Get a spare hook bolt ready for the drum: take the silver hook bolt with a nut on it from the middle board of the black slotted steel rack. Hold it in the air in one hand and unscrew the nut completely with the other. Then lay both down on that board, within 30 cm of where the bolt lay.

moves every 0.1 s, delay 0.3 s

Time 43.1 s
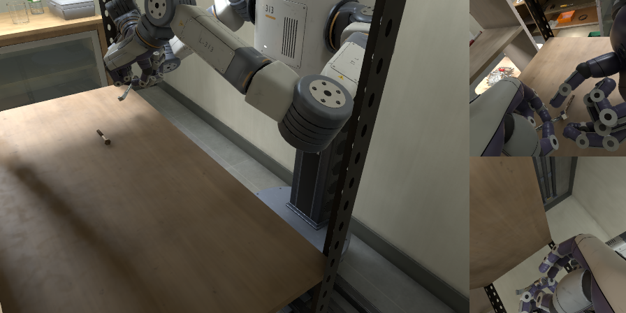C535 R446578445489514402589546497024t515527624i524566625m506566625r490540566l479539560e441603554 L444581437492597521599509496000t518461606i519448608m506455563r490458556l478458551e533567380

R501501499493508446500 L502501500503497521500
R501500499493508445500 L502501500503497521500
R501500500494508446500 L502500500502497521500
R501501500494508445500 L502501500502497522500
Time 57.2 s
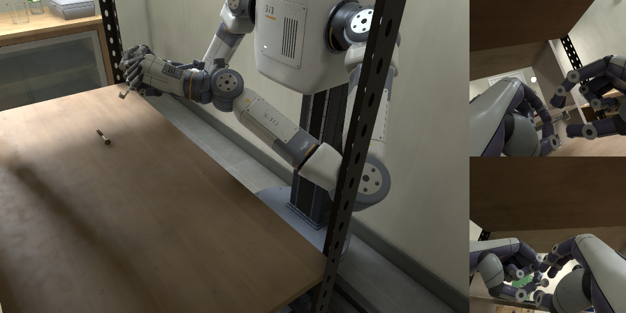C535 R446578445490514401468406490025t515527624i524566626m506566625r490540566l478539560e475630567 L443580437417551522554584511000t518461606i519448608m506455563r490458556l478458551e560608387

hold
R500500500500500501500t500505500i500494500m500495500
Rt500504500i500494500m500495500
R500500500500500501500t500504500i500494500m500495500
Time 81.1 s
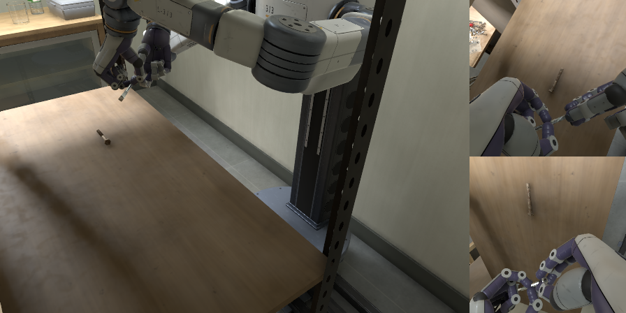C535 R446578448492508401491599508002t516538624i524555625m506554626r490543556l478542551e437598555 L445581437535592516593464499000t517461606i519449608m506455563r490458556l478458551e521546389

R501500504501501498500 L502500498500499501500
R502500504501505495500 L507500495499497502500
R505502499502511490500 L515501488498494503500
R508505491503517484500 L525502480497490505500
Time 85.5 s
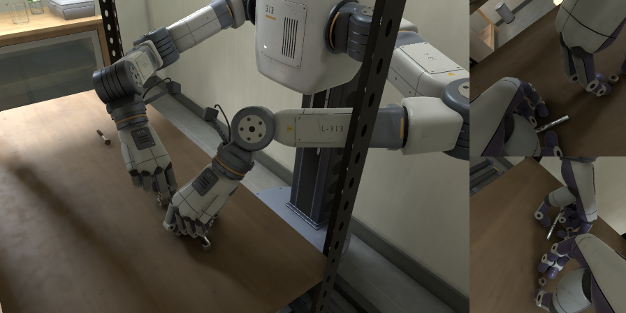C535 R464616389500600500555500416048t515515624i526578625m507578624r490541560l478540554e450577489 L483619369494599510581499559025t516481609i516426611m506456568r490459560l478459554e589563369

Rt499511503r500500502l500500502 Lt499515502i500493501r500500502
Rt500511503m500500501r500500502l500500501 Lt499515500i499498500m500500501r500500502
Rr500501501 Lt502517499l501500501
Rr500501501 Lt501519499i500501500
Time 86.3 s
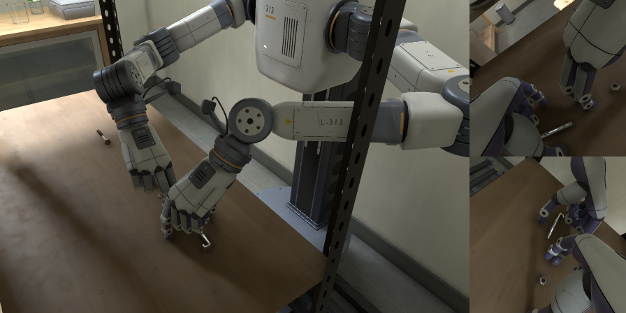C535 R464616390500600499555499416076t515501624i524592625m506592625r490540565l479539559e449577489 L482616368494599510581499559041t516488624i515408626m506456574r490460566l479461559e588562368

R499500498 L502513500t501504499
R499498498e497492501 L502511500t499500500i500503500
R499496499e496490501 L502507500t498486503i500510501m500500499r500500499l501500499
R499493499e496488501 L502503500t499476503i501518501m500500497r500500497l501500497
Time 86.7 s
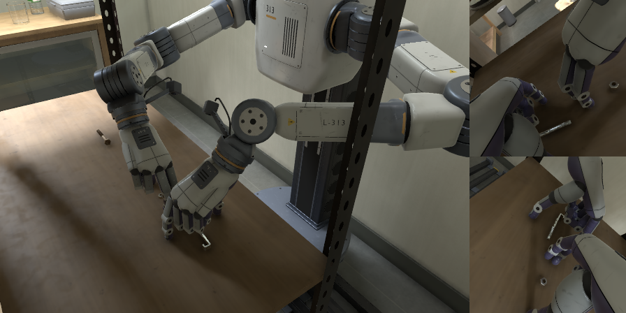C535 R465616390500600499555500416076t515501624i524592625m506592626r490540566l479539559e449577489 L482616369492599509581501559062t517508623i515406625m506456574r490460566l478461560e589562369

R500489500e495485502 L503498500t499473502i501522501
R503485502 L505492501m500500497r500500497l501500497
R505480507 L509484502t500492499i500503500m500500497r500500497
R508475511 L512475504t499514499i499482499m500500503r500500502l500500502
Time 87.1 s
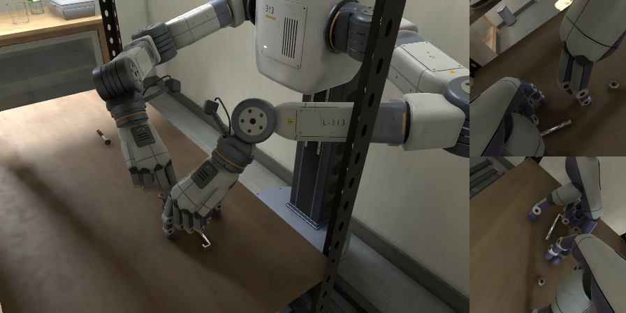C535 R464613389500600500555500416076t515501624i524592625m507592626r490540566l479539559e448572489 L483616369493599509581500559045t516496625i515416626m506456572r490460564l479461558e589562369

R509470514 L516471505r500500502
R510469514 L517469505r500500502l500500503
R510471513 L516470505r500500502
R510473512 L515472505l500500501
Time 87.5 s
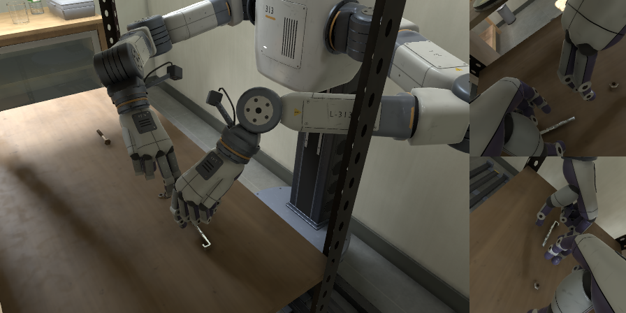C535 R466607392500600500555500416076t515501624i524592625m507592626r490540566l479539559e445569491 L486610369494599510581499559033t516486625i515420626m506456571r490460562l479461556e592560369

R508478511 L512478504
R505484508 L509485503
R503492504 L505493501
hold
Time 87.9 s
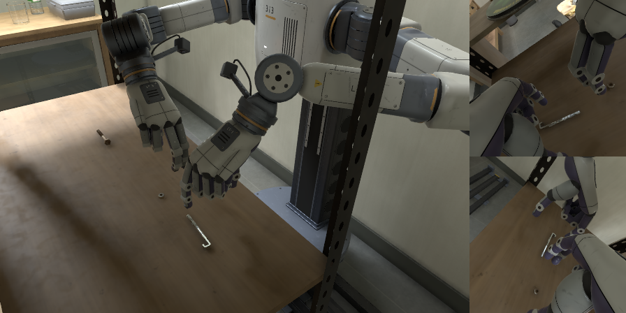C535 R470594397500600499555500416076t515501624i524592625m507592626r490540566l479539559e441562495 L493597372493599510581500559051t515498624i515408625m506456574r490460566l479461559e599556370

hold
L499500500
hold
hold
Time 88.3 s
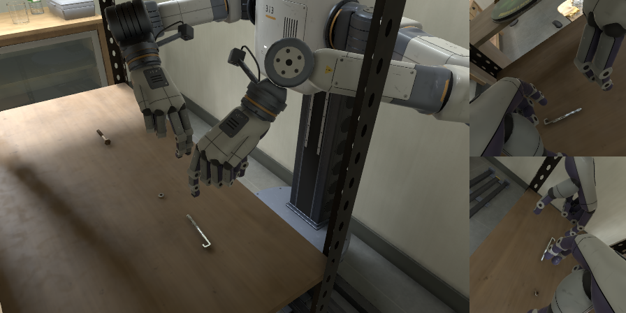C535 R471591399500600500555500416076t515501624i524592625m507592626r490540566l479539559e441561496 L494595372494599510581499559051t515498624i515408625m506456574r490460566l479461560e600556371

hold
hold
hold
hold
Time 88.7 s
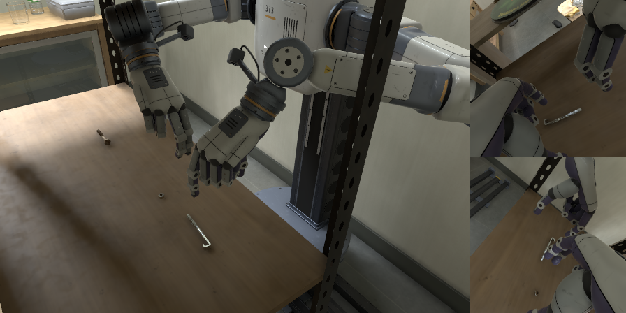C535 R471591399500600500555500416076t515501624i524592625m507592626r490540566l479539559e441561496 L494595372494599510581499559051t515498624i515408625m506456574r490460566l479461560e599556371

hold
hold
hold
hold
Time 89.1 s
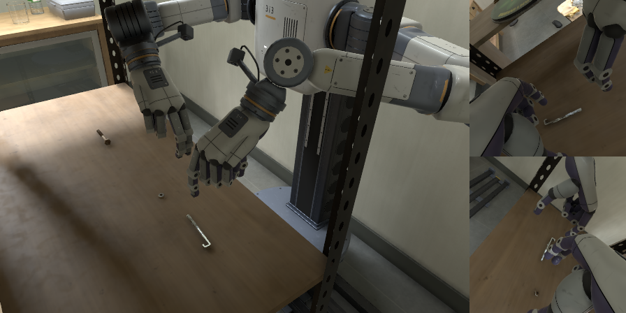C535 R471591399500600500555500416076t515501624i524592625m507592626r490540566l479539559e441561496 L494595372494599510581499559051t515498624i515408625m506456574r490460566l479461560e599556371

hold
hold
hold
hold
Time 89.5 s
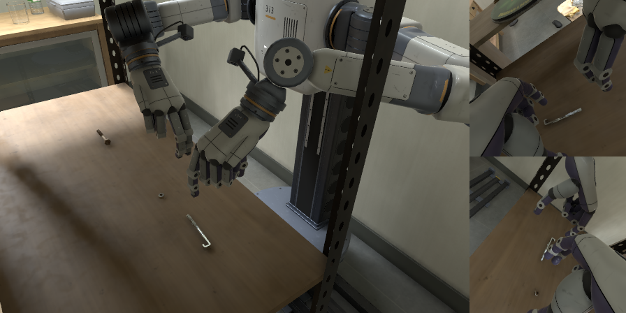C535 R471591399500600500555500416076t515501624i524592625m507592626r490540566l479539559e441561496 L494595372494599510581499559051t515498624i515408625m506456574r490460566l479461560e599556371

done
